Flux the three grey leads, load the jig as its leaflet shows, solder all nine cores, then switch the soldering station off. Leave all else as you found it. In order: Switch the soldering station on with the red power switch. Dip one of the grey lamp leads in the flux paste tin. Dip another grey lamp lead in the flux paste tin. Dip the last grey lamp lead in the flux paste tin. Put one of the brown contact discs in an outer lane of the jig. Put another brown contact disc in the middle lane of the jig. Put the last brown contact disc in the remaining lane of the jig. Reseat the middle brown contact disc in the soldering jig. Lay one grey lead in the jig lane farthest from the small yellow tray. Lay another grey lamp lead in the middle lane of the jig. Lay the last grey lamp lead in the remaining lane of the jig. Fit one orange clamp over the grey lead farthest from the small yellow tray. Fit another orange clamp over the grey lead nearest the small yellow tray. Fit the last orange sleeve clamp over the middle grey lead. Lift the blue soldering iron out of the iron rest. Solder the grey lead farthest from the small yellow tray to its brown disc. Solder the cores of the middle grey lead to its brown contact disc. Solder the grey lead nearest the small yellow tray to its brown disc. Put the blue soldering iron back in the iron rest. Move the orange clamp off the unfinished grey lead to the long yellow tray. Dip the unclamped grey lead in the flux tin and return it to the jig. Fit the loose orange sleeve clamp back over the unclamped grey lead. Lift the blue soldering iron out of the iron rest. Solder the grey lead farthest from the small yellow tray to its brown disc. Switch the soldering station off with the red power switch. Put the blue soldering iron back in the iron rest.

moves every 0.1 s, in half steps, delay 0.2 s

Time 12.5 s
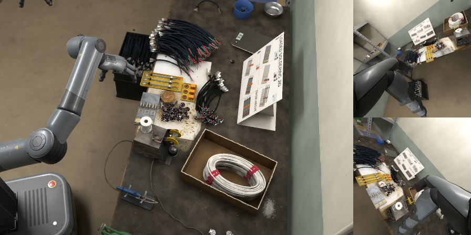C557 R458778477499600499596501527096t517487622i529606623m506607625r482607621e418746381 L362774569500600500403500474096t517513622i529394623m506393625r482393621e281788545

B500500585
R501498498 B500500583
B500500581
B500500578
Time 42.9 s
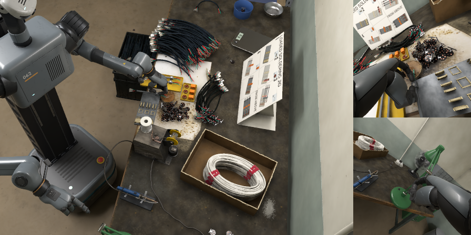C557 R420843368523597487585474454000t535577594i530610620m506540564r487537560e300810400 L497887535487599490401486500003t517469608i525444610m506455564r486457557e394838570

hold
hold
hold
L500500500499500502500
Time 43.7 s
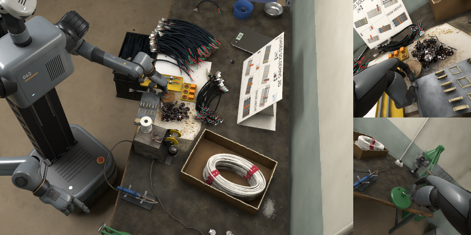C557 R420843368523597487585474454000t535577594i530610620m506540564r487537560e300810400 L497887535485598490401485500003t517469608i525444610m506455564r486457557e395838570

L500500500
hold
hold
L511482512
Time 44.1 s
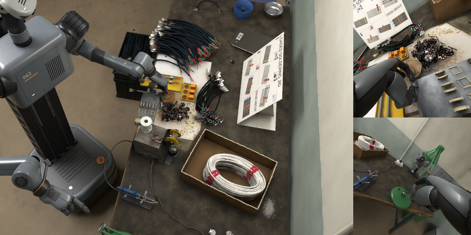C557 R420843368523597487585474454000t535577594i530610620m506540564r487537560e300810400 L497887535485598490401485500003t517469608i525444610m506455564r486457557e395838570

L528468525501500498500
L552470547499500496500
L569486563498500493500t502492497i499507496m500500499r500500499
L564510557
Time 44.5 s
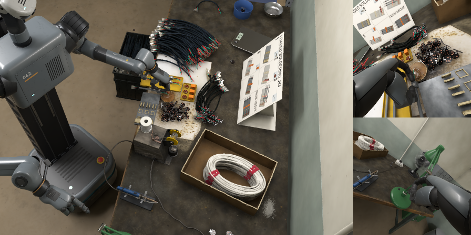C557 R420843368523597487585474454000t535577594i530610620m506540564r487537560e300810400 L503883541487599490401486500003t517469608i525444610m506455564r486457557e399837573

L544532541499498496500
L523536522
L505530506501500498500
L498516499
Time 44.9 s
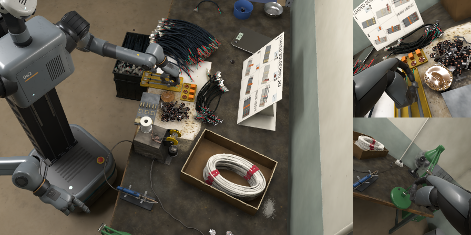C557 R420843368523597487585474454000t535577594i530610620m506540564r487537560e300810400 L513887550489599489401489499003t517469608i525444610m506455564r486457556e406837574

L498506499
hold
hold
Lt501496498i500504498
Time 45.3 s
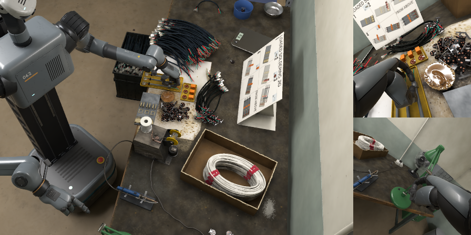C557 R420843368523597487585474454000t535577594i530610620m506540564r487537560e300810400 L513889550490599489401490499003t517469608i525444609m506455564r486457556e406838574

Lt500499500i500501500
Lt500501500i500499500
Lt500502500i500498500
Lt500503500i500497500
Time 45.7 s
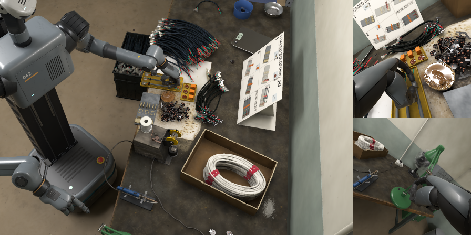C557 R420843368523597487585474454000t535577594i530610620m506540564r487537560e300810400 L513889550490599489401490499004t517470608i525444610m506455564r486457556e406838574

Lt500504500i500496500
Lt500504500i500493500m500501505r500502505
Lt500501500m500500506r500501505
Lt500499500m500500506r500500506
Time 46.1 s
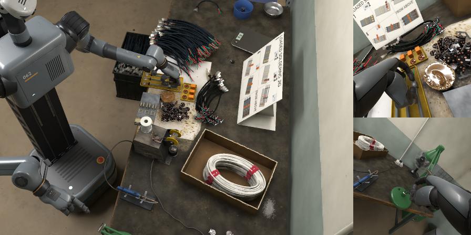C557 R420843368523597487585474454000t535577594i530610620m506540564r487537560e300811400 L513889550490599489401490499010t517474608i525439609m506455565r487458557e406838574

Lm500500506r500501506
L500492500t500499499m500501505
L500476500r500501503
L501464511506500495500m500500502
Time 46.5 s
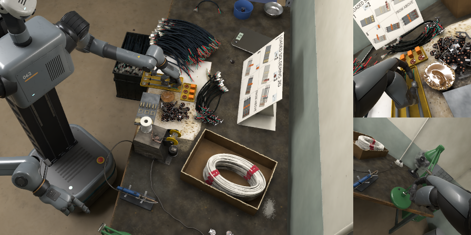C557 R420843368523597487585474454000t535577594i530610620m506540564r487537560e300810400 L513889550490599489401490499011t517473608i526435609m506456572r487459564e406838574

L502462528512498489500r500500501
L503476537514498488500
L503496532514500488500
L502506521511500493500
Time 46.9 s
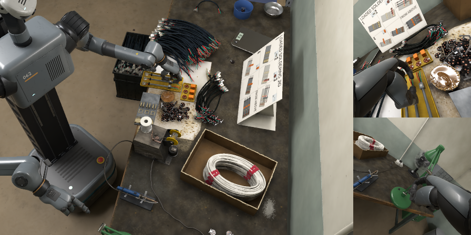C557 R420843368523597487585474454000t535577594i530610620m506540564r487537560e300810400 L514882554496600495400496498010t517472607i526435610m506456575r487460566e404836576

R500500500
hold
hold
hold
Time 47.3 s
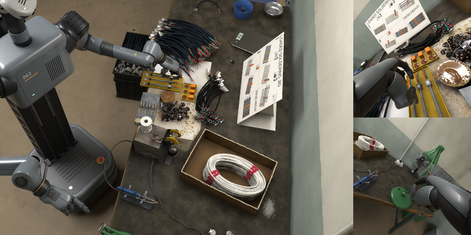C557 R420843368523597487585474454000t535577594i530610620m506540564r487537560e300810400 L514883557499600500400499498010t517472607i526435610m506456575r487460567e402836576

hold
L500518500501500498500
L500534500
L501536498
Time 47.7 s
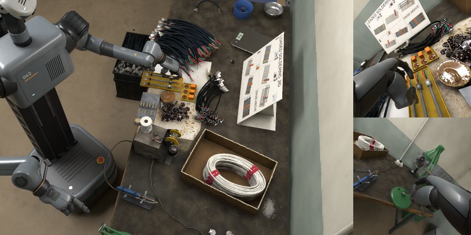C557 R420843368523597487585474454000t535577594i530610620m506540564r487537560e300810400 L514884557500600500400500498010t517472607i526435610m506456575r487460567e402836575

L501526498
L500514500
hold
Li500500499
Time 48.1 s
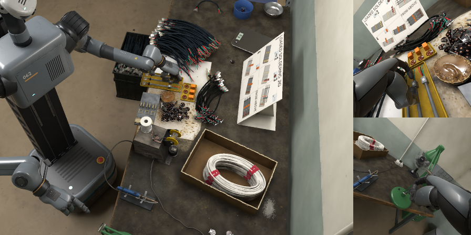C557 R420843368523597487585474454000t535577594i530610620m506540564r487537560e300810400 L515890557500600500400500498010t517472607i526435609m506456575r487460567e402837573

hold
Lt501498501i500503500
Lt500496500i499505500
hold
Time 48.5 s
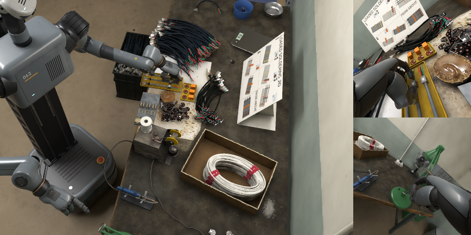C557 R420843368523597487585474454000t535577594i530610620m506540564r487537560e300810400 L515890557500600500400500498009t517472607i526436609m506456575r487460567e402837573

Lt500497500i500505500
Li499505500
Lt500503500i499505500
L500502500t500501499i500501499
